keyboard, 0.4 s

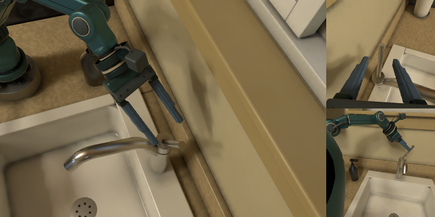R 58 517 254, 60 64 -47, -72 18 -67, 52. Camera 795, 9 86 49, 99 -11 0

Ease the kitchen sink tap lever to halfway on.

> d21 f23 s16 x17
